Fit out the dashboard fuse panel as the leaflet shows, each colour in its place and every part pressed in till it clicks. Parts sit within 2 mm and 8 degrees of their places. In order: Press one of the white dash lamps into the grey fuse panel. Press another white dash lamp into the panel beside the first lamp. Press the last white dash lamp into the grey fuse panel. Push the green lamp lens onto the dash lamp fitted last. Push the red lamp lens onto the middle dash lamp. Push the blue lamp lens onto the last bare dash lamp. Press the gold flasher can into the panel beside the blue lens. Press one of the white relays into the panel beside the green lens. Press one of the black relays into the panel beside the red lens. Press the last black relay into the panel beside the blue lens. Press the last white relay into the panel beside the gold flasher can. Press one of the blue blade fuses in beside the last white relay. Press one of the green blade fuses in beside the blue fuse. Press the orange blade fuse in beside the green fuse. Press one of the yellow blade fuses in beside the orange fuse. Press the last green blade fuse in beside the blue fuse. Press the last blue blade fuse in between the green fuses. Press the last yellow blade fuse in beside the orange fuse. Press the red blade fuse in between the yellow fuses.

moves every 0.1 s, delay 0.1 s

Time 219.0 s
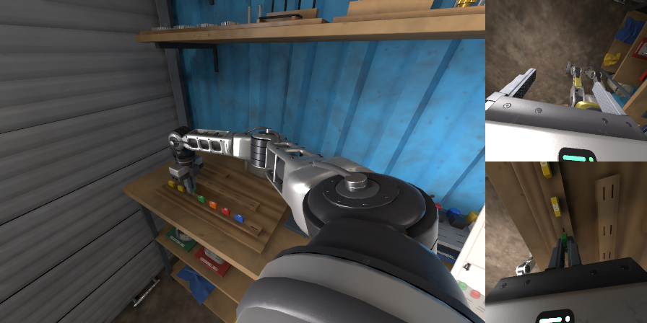C533 R453612378500600500554500584008e518552345 L395542201500600500553500585110e427491136 E442532

R546483500
R554489501
R555491500
R555493500
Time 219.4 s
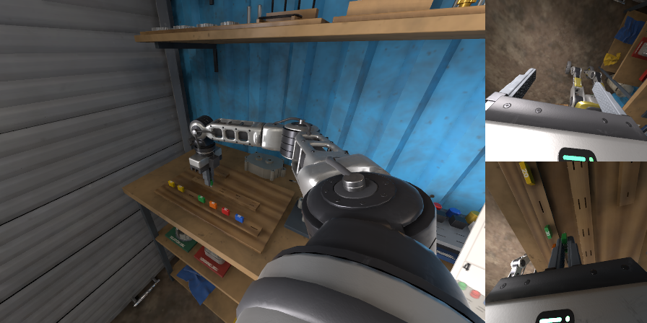C533 R475606378500600500554500584008e539547346 L395542201500600500553500585110e426491136 E442532

R554494501
R554494501
R555495500
R555495500
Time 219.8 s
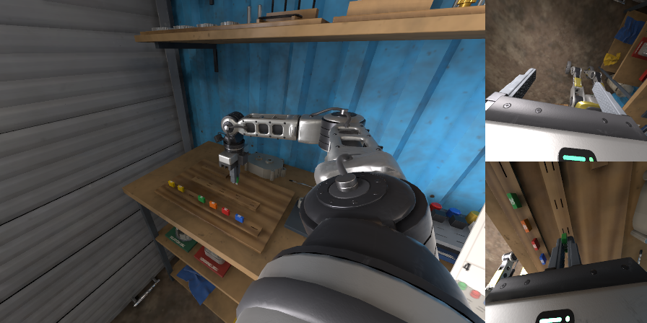C533 R496603378500600500554500584008e555541342 L395542201500600500553500585110e426491136 E442532

R555495500
R555496500
R555497501e529479476
R554496501e526484476
